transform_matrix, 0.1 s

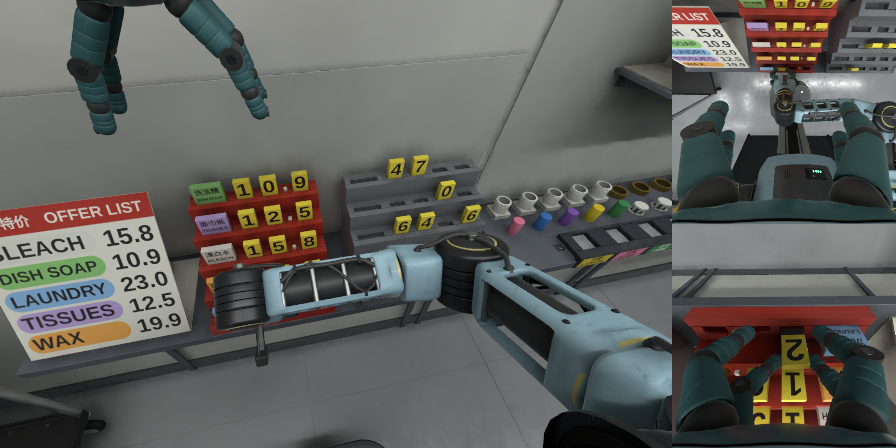R 411 66 875, 39 0 -92, 0 100 0, 59, tips 18 -38 131, 19 37 131, -19 35 131, -19 -9 132. L 418 69 1289, 0 0 -100, 0 -100 0, 112, tips 19 66 131, 19 -66 131, -19 -66 131, -19 66 131. Base. Head -11 49. Camera 130 -15 1421, 65 -13 -75, -20 -98 0
right matrix: -0.921 -0.002 0.390 0.411 -0.002 1.000 0.000 0.066 -0.390 -0.001 -0.921 0.875; gripper: 0.059; thumb: 0.018 -0.038 0.131; index: 0.019 0.037 0.131; middle: -0.019 0.035 0.131; ring: -0.019 -0.009 0.132
left matrix: 1.000 0.002 0.000 0.418 0.002 -1.000 -0.001 0.069 0.000 0.001 -1.000 1.289; gripper: 0.112; thumb: 0.019 0.066 0.131; index: 0.019 -0.066 0.131; middle: -0.019 -0.066 0.131; ring: -0.019 0.066 0.131
base: 0.000 0.000 0.000
head: -0.201 0.849

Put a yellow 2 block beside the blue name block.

right matrix: -0.921 -0.002 0.390 0.411 -0.001 1.000 0.002 0.067 -0.390 0.001 -0.921 0.868; index: 0.019 0.038 0.131; middle: -0.019 0.022 0.130; ring: -0.019 0.003 0.127
left matrix: 1.000 0.002 0.000 0.418 0.002 -1.000 0.000 0.069 0.000 0.000 -1.000 1.289
head: -0.200 0.847
